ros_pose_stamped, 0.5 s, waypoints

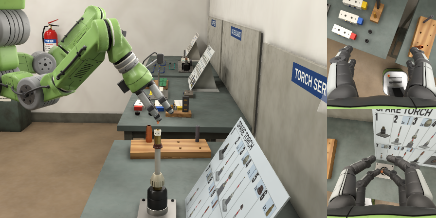R 484 -498 1086, 57 -9 -81, -17 -99 -1, 23, tips 18 -20 147, 18 19 147, -18 11 146, -18 -10 146. L 535 273 1096, 46 0 -89, 0 -100 0, 126, tips 18 74 147, 18 -74 147, -18 -74 147, -18 74 147. Base. Camera 177 -1447 1363, 30 92 -26, 95 -31 1
right_pose: {position: {x: 0.4838, y: -0.4985, z: 1.0860}, orientation: {x: 0.949, y: -0.082, z: 0.304, w: 0.022}}
right_gripper: {position: 0.0229}
right_thumb: {thumb_x: 0.0184, thumb_y: -0.0195, thumb_z: 0.1465}
right_index: {index_x: 0.0184, index_y: 0.0194, index_z: 0.1469}
right_middle: {middle_x: -0.0184, middle_y: 0.0107, middle_z: 0.1464}
right_ring: {ring_x: -0.0184, ring_y: -0.0098, ring_z: 0.1462}
left_pose: {position: {x: 0.5350, y: 0.2727, z: 1.0957}, orientation: {x: -0.972, y: 0.002, z: -0.237, w: 0.001}}
left_gripper: {position: 0.1261}
left_thumb: {thumb_x: 0.0184, thumb_y: 0.0740, thumb_z: 0.1466}
left_index: {index_x: 0.0184, index_y: -0.0740, index_z: 0.1466}
left_middle: {middle_x: -0.0184, middle_y: -0.0741, middle_z: 0.1465}
left_ring: {ring_x: -0.0184, ring_y: 0.0740, ring_z: 0.1466}
base: {forward: 0.0000, left: 0.0000, turn_left: 0.000}

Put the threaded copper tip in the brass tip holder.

right_pose: {position: {x: 0.4792, y: -0.5117, z: 1.0799}, orientation: {x: 0.947, y: -0.089, z: 0.307, w: 0.027}}
right_gripper: {position: 0.0228}
right_thumb: {thumb_x: 0.0184, thumb_y: -0.0191, thumb_z: 0.1468}
right_index: {index_x: 0.0184, index_y: 0.0197, index_z: 0.1470}
right_middle: {middle_x: -0.0184, middle_y: -0.0019, middle_z: 0.1414}
right_ring: {ring_x: -0.0184, ring_y: 0.0033, ring_z: 0.1407}
left_pose: {position: {x: 0.5350, y: 0.2731, z: 1.0955}, orientation: {x: -0.971, y: 0.002, z: -0.237, w: 0.000}}
left_index: {index_x: 0.0184, index_y: -0.0741, index_z: 0.1465}
left_ring: {ring_x: -0.0184, ring_y: 0.0741, ring_z: 0.1465}
